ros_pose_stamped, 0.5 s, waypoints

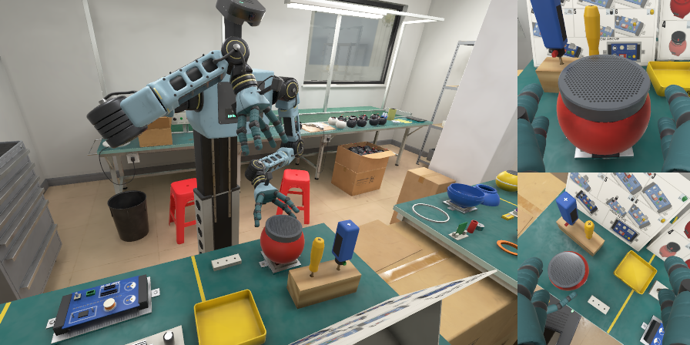R 447 -142 418, 54 9 -84, 38 -92 14, 112, tips 19 -66 131, 19 66 131, -19 66 131, -19 -66 131. L 399 -42 136, 92 -25 -31, -26 -97 0, 112, tips 19 66 131, 19 -66 131, -19 -66 131, -19 66 131. Base. Camera 897 -499 614, -72 54 -43, 58 81 4
right_pose: {position: {x: 0.4473, y: -0.1418, z: 0.4177}, orientation: {x: 0.937, y: 0.205, z: 0.283, w: 0.015}}
right_gripper: {position: 0.1117}
right_thumb: {thumb_x: 0.0186, thumb_y: -0.0660, thumb_z: 0.1311}
right_index: {index_x: 0.0186, index_y: 0.0658, index_z: 0.1312}
right_middle: {middle_x: -0.0186, middle_y: 0.0658, middle_z: 0.1312}
right_ring: {ring_x: -0.0186, ring_y: -0.0659, ring_z: 0.1311}
left_pose: {position: {x: 0.3990, y: -0.0423, z: 0.1364}, orientation: {x: 0.803, y: -0.105, z: 0.582, w: 0.077}}
left_gripper: {position: 0.1117}
left_thumb: {thumb_x: 0.0186, thumb_y: 0.0661, thumb_z: 0.1311}
left_index: {index_x: 0.0186, index_y: -0.0661, index_z: 0.1310}
left_middle: {middle_x: -0.0186, middle_y: -0.0661, middle_z: 0.1310}
left_ring: {ring_x: -0.0186, ring_y: 0.0660, ring_z: 0.1311}
base: {forward: 0.0000, left: 0.0000, turn_left: 0.000}

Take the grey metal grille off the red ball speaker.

right_pose: {position: {x: 0.4625, y: -0.0820, z: 0.2706}, orientation: {x: 0.996, y: -0.031, z: 0.084, w: 0.016}}
right_thumb: {thumb_x: 0.0186, thumb_y: -0.0658, thumb_z: 0.1312}
right_index: {index_x: 0.0186, index_y: 0.0657, index_z: 0.1312}
right_middle: {middle_x: -0.0186, middle_y: 0.0657, middle_z: 0.1312}
right_ring: {ring_x: -0.0186, ring_y: -0.0657, ring_z: 0.1312}
left_pose: {position: {x: 0.3990, y: -0.0420, z: 0.1369}, orientation: {x: 0.803, y: -0.105, z: 0.582, w: 0.078}}
left_thumb: {thumb_x: 0.0186, thumb_y: 0.0661, thumb_z: 0.1310}
left_index: {index_x: 0.0186, index_y: -0.0662, index_z: 0.1310}
left_middle: {middle_x: -0.0186, middle_y: -0.0662, middle_z: 0.1310}
left_ring: {ring_x: -0.0186, ring_y: 0.0662, ring_z: 0.1310}
base: {forward: -0.0001, left: 0.0000, turn_left: 0.000}
